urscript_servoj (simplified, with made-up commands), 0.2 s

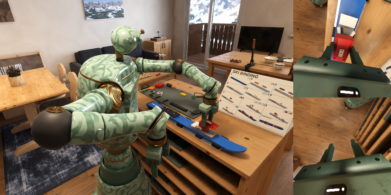R joints 32 108 -32 143 119 -86 79, 283 -371 129, 0 0 -100, 17 98 0, 54. L joints 99 3 -95 70 123 -102 55, 529 -21 101, 1 0 -100, 69 72 1, 49. Torso joints 298. Base. Camera 321 -848 653, -12 89 -44, 99 11 -4
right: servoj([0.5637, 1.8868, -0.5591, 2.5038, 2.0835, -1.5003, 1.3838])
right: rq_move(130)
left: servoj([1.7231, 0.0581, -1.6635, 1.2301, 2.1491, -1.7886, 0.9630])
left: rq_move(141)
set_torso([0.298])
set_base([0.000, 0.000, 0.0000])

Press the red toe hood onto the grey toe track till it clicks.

right: servoj([0.5678, 1.8913, -0.5642, 2.5051, 2.0829, -1.4956, 1.3797])
left: servoj([1.7152, 0.0568, -1.6626, 1.2333, 2.1587, -1.7879, 0.9575])
left: rq_move(164)
set_base([0.000, 0.000, -0.0001])
